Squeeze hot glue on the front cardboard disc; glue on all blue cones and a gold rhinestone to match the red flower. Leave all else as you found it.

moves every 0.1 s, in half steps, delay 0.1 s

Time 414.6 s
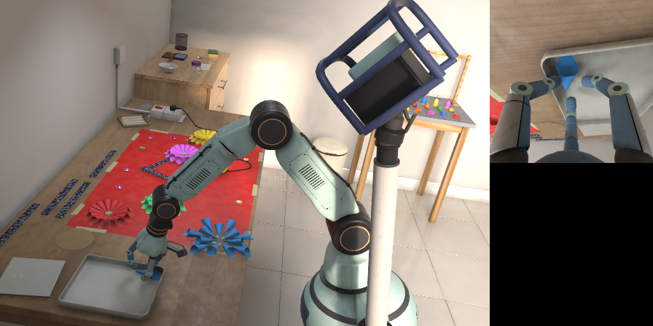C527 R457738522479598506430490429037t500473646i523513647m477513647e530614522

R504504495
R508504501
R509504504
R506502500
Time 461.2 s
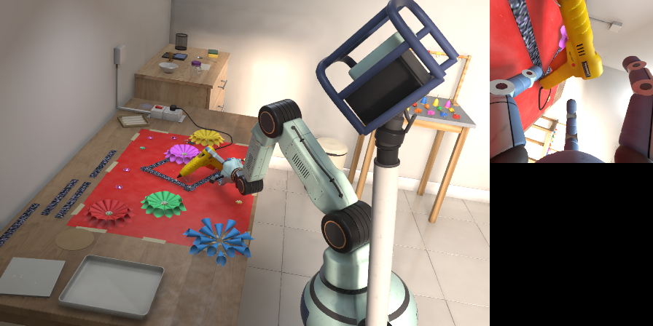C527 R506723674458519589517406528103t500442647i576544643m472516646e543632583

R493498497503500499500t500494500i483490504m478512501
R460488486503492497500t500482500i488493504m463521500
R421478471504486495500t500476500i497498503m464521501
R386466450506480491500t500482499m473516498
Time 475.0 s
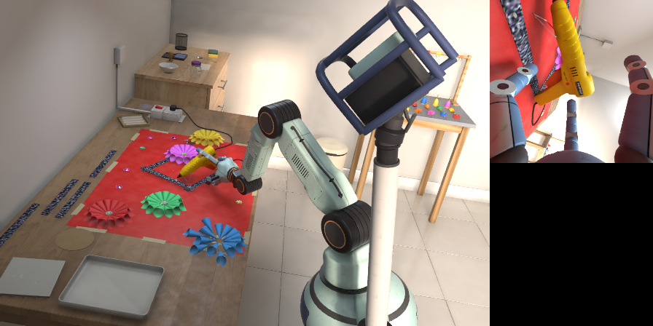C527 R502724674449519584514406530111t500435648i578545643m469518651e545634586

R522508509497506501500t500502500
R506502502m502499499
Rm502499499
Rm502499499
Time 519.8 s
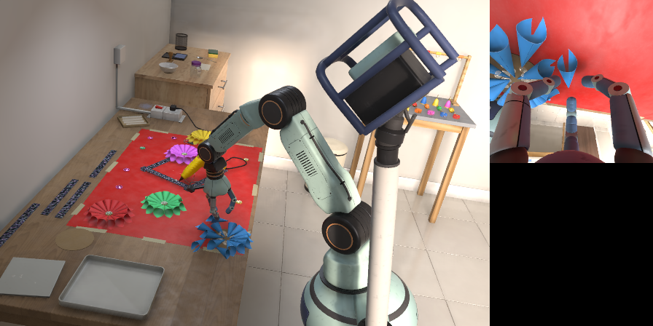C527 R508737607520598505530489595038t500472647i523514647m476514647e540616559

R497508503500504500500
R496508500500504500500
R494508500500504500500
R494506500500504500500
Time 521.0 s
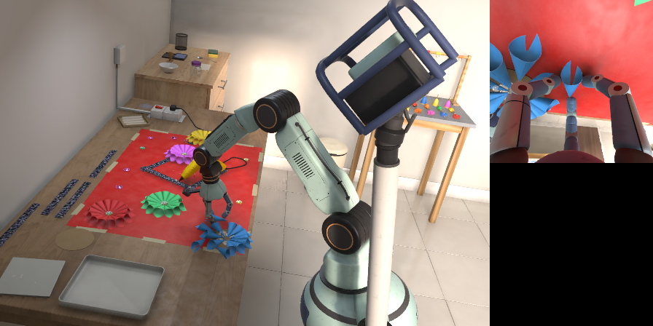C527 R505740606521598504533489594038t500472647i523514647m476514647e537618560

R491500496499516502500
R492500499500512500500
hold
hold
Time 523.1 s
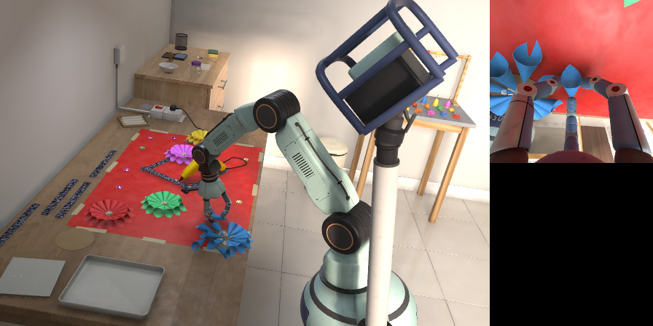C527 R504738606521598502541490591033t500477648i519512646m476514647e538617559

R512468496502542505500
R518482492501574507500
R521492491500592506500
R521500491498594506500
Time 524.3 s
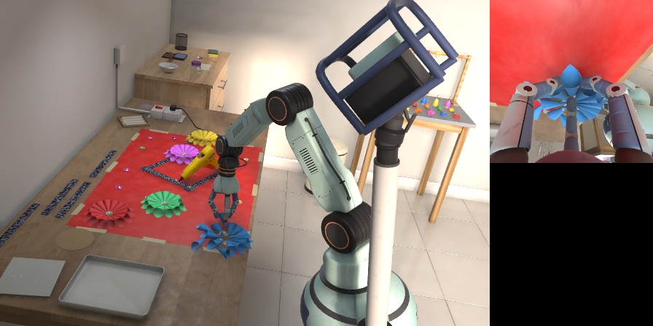C527 R512736602503598479594490466033t500477648i519512646m476514647e546614564

hold
hold
R500506500
R500514500501500498500
R500516500
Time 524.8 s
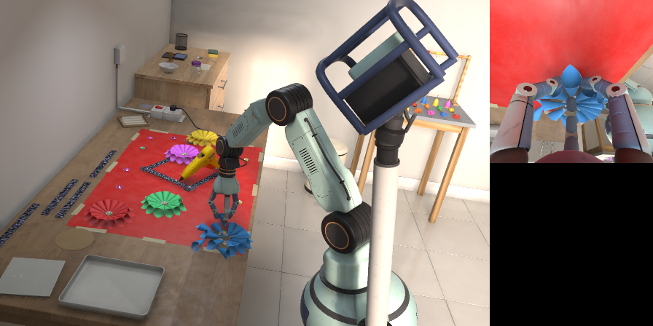C527 R512738602503598479594490467033t500477648i519512646m476514647e545614564

R499514502
hold
R500502500
hold
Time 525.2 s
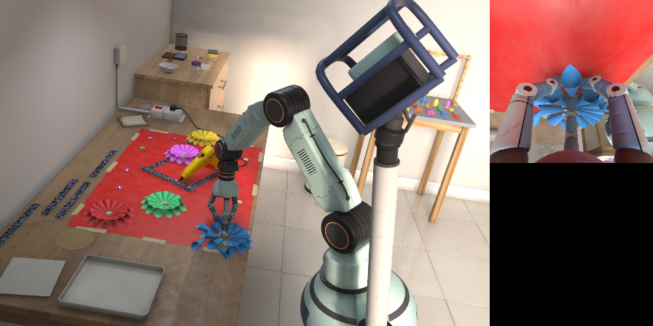C527 R512740602504598480594489466033t500477648i519512646m476514647e544615565

hold
hold
hold
hold
hold
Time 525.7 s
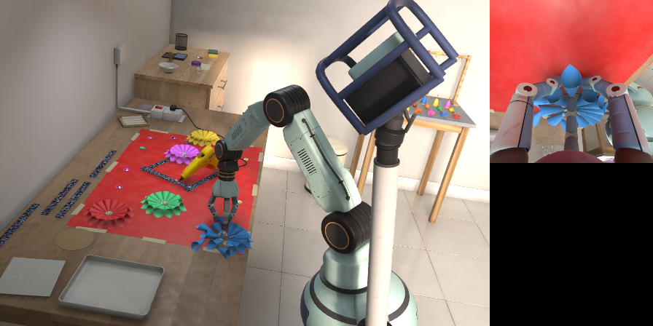C527 R512740602504598480594489466033t500477648i519512646m476514647e544615565

hold
hold
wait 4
Ri499498499
Rt500501500i500499500
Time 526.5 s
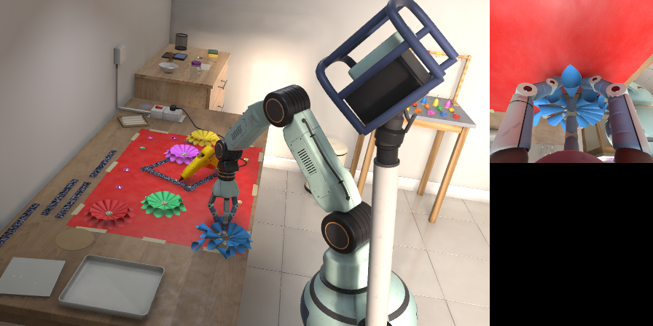C527 R512740602504598480594489466033t500477648i519512646m476514647e544615565

Rt500499500i501501500m499501500
R500498500t500496500i503502500m497502500
R500492500t500496500i503502500m498501500
R500482500m501499500
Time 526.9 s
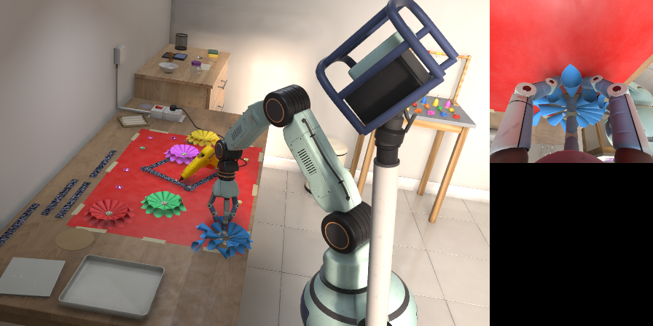C527 R512739602504598480594489467038t500474648i522514646m475515647e545615565

R500468500500498500500t500497499i501500500
R497454497502490501500t500499499
R490450481504462506500t500500499
R484454464507430509500t500501499
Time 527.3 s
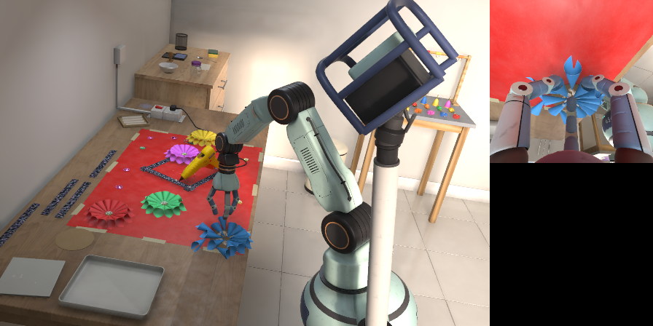C527 R511730600504598482597492479039t500472647i523514646m477514647e547610560

R477468454509414510500
R473482448509406510500i500499501
R475492449508406507500
R476496452509406504500
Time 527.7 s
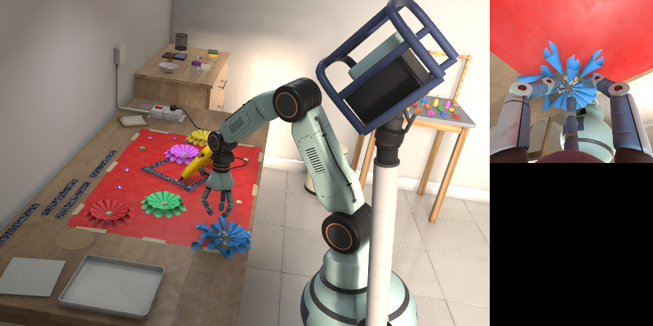C527 R506725590506600493589498546038t500472647i523514647m477514647e549605549

R475500454510406502500
R475500454509406499500
R476500452506404496500
R478504452507406494500
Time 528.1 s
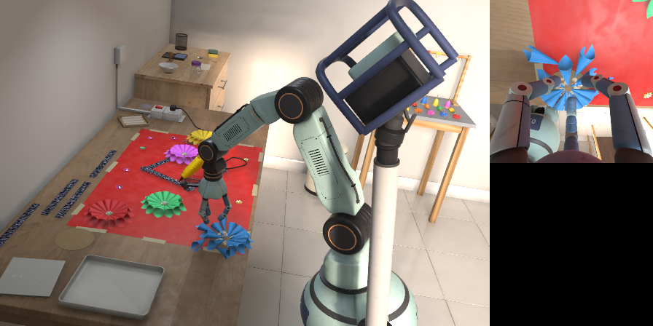C527 R500725580508600504536493593038t500472647i523513647m477514647e548603542

R474508451506406491500
R474512451506408490500
R477526456505412487500
R482538465505422487500
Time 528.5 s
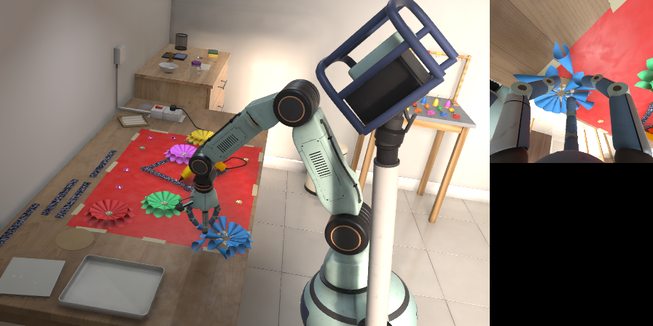C527 R495729570509598515466489593038t500472647i523513647m477514647e545604537

R489534478504450491500
R497520492501480496500
R500510500
hold
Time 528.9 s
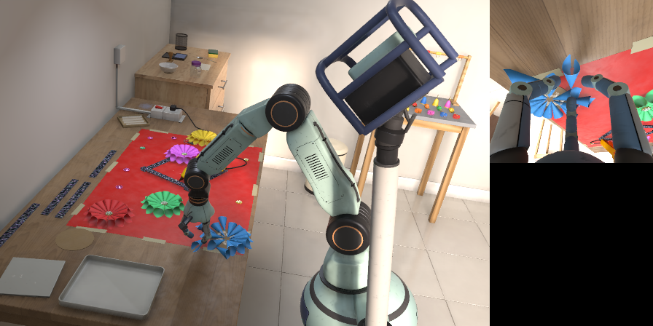C527 R494734567509598519444489582038t500472647i523513647m477514647e541606536

hold
hold
R500512500
R498526499
R498528499
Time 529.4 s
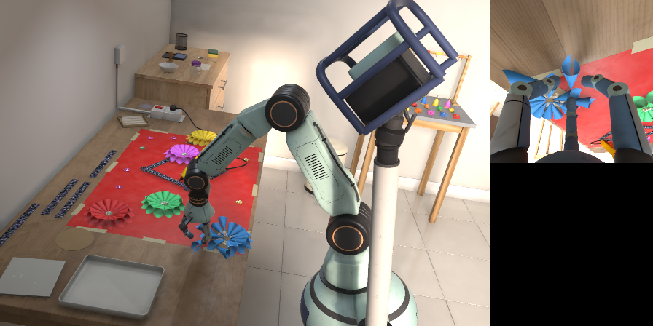C527 R494736567509598519445489583038t500472647i523513647m477514647e540607537

R500522500
R500514500
R500510500
hold
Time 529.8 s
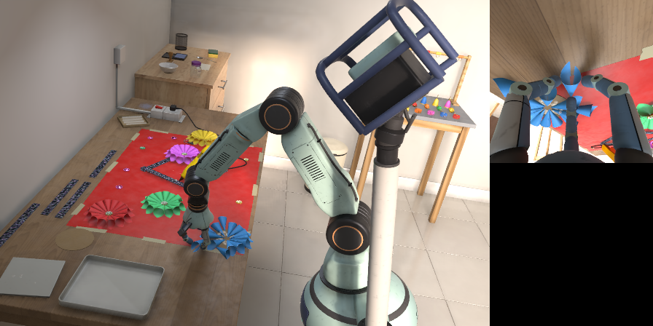C527 R493740567509598519445489583038t500472647i523513647m477514647e537609537

hold
hold
Rt500502500i499499500
Ri496498499
Rt500502500
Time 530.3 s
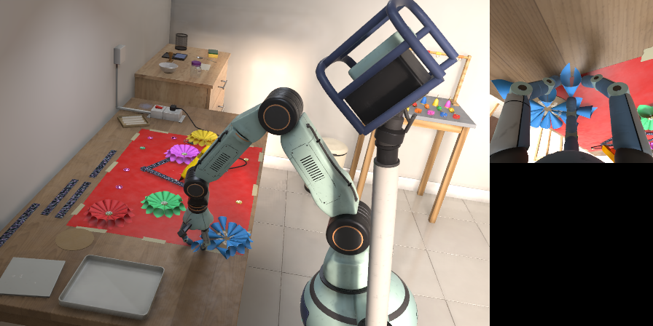C527 R493740567509598519445489583036t500474647i522513647m477514647e537609537

Rt500502500
Rt500502500i497498499
Rt500502500i497498499
Rt500502500
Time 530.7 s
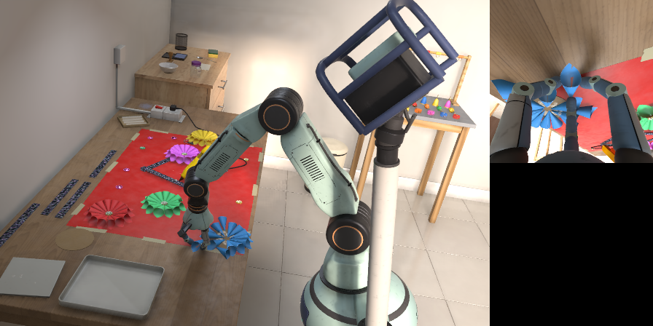C527 R493740567509598519445489583033t500475647i519511646m477514647e537609537

Ri497497499
Rt500502500
hold
Rt500503500i499498499
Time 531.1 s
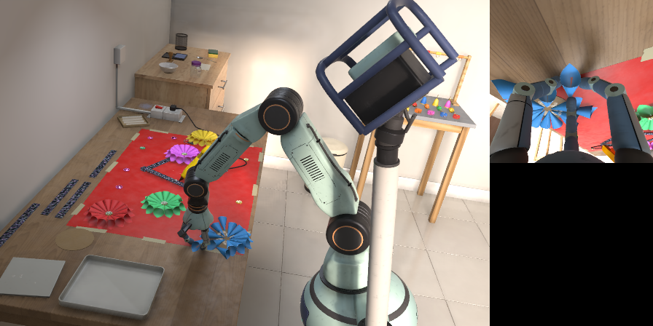C527 R493740567509598519445489583032t500475647i518511646m477514647e537609537

hold
R501500498
R498500495
R495498491
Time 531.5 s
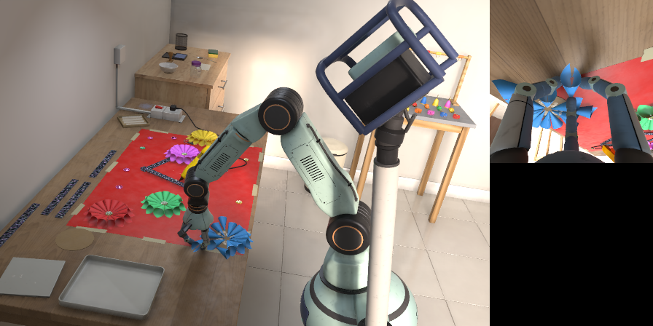C527 R493740566509598519445489583032t500476648i519511646m477514647e537609537

R494496489
R494494487
R497496492
R499498497498500499500
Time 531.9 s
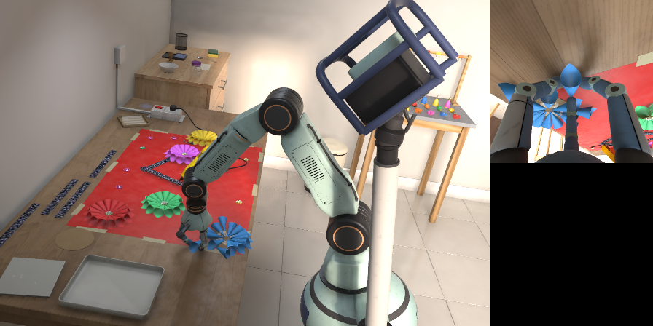C527 R492739564509598519445489583032t500476648i519511646m477514647e537609536

hold
hold
R500494500
R500484500
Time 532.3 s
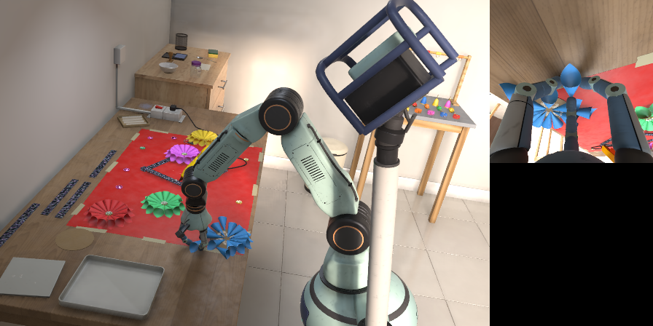C527 R492739564509598518445490583032t500476648i519511646m477514647e538609536

R501472503500504500500
R502462505500512500500
R510470517500538500500
R520488530499566502500
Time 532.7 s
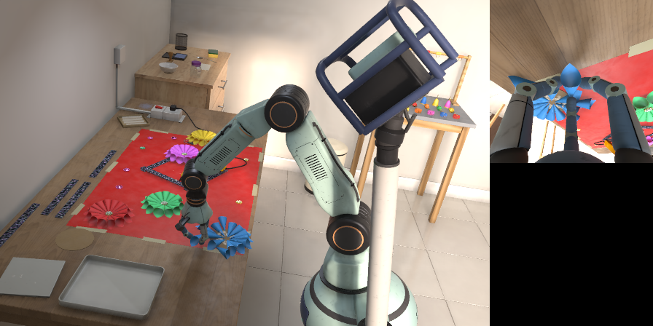C527 R493732566512598517457490590032t500476648i519511646m477514647e541606536

R520510532500576500500
R516522526501572498500
R509524514501546498500
R502516505500518500500
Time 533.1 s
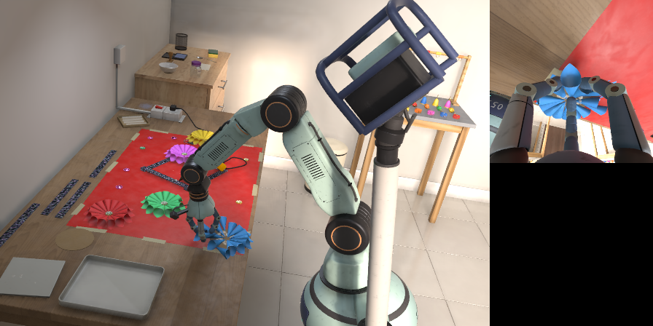C527 R497735571519598510504490599032t500476648i519511646m477514647e539609541

R500508500
hold
hold
R497506497
R494514493
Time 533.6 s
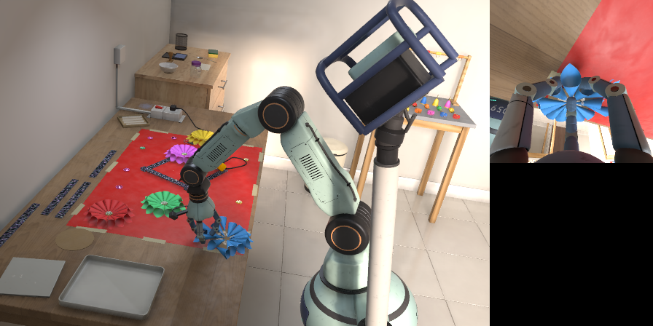C527 R497737571519598509506490599032t500476648i519511646m477514647e538610541

R496516494
R499514497500498500500
R500508500
hold
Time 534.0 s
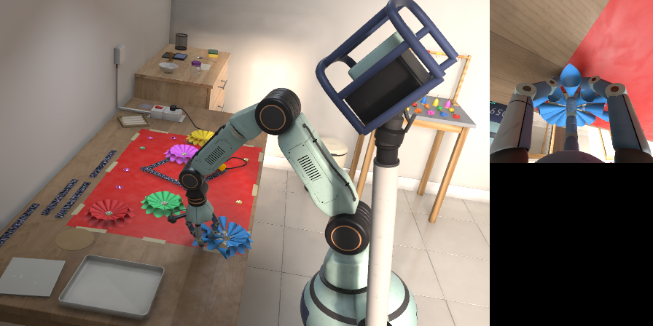C527 R496740570519598509505490599032t500476648i519511646m477514647e536612541

hold
hold
hold
hold
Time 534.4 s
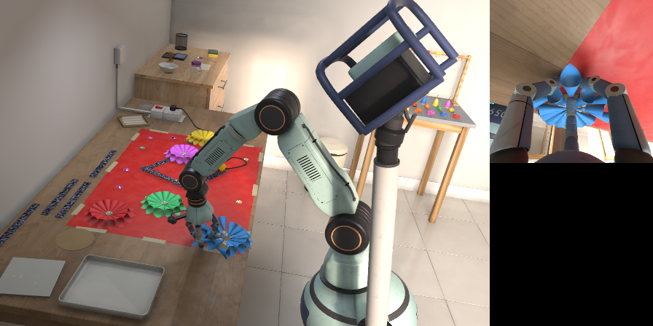C527 R496740570519598509505490599032t500476648i519511646m477514647e536612541

Ri499498499
Rt500501500i500499500
Rt500499500i501501500m499501500
Rt500496500i503502500m497502500
R500492500m498501500
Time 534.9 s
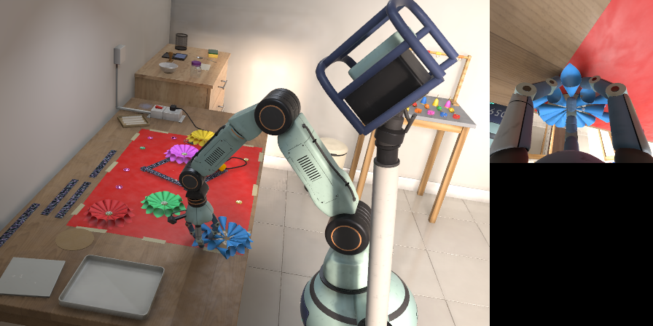C527 R496740570519598509505490599035t500475648i520512646m476514647e536612541

R501482498m501500500
R503470497500494500500t500498499i502500500m502499500
R509462493499484502500t500500499
R523470485495454502500
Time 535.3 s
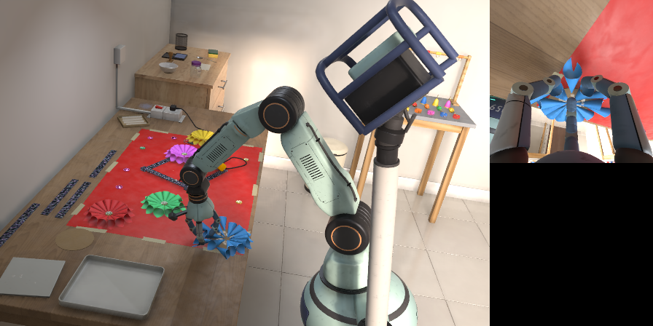C527 R497734569517598510499490599038t500472647i522513646m476514647e540608540

R534484479492424503500
R537494478491408505500
R534498479494408504500
R532500480499408504500
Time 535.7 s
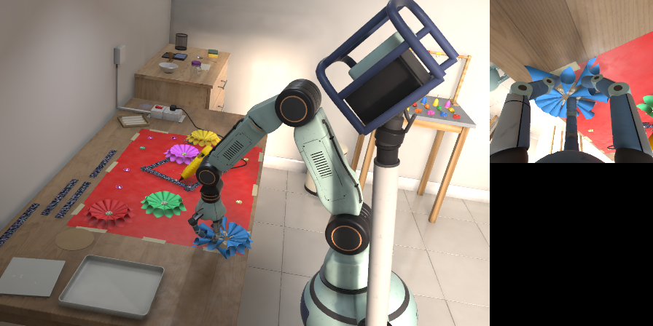C527 R504732565506599512440494580038t500472647i523513646m477514647e549601535

R532500480500408504500
R534500479503406503500
R534500479507408503500
R535502477510410502500
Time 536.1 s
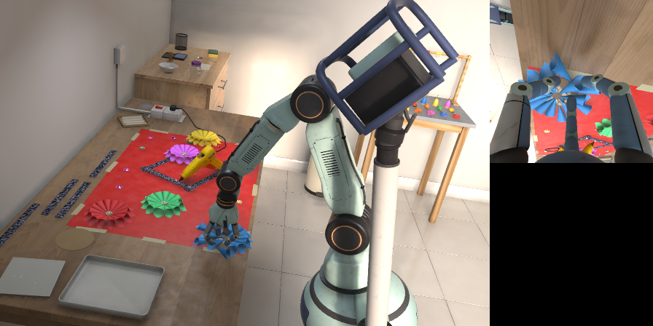C527 R511732560493599515403490522038t500472647i523513646m477514647e558596532

R537504476511416500500
R528504483506448500500
R517504490503478499500
R507502494501494498500i501501501
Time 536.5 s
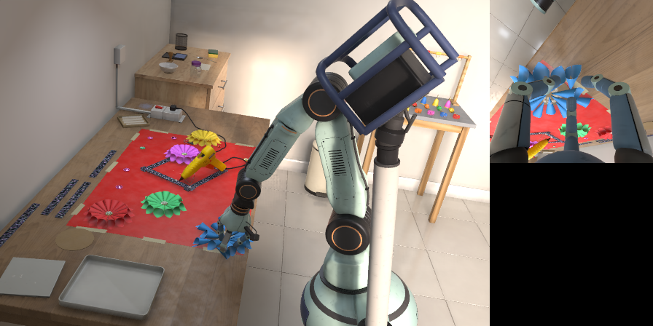C527 R517732557486598516403490479038t500472647i523513646m477514647e563594530

hold
R500500500500500500500
hold
R497502501
R487502506
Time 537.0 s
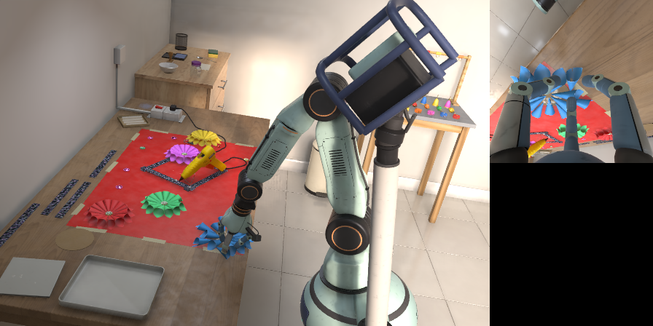C527 R517733556486598516403490479039t500472647i524514647m477514647e562594530

R476504512
R473508515
R473510513
R483512506
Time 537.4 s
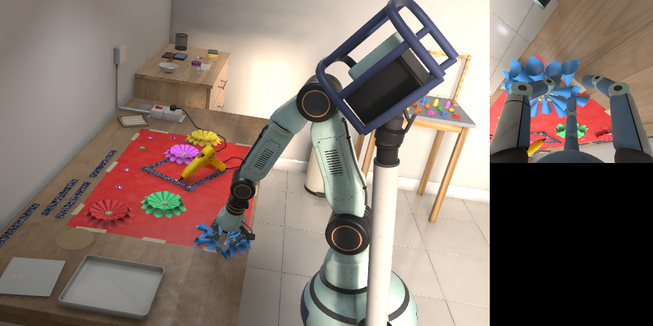C527 R511734559487598516403490479039t500472647i524514647m477514647e558596532

R490512498
R490508492
R487502490
R485500488
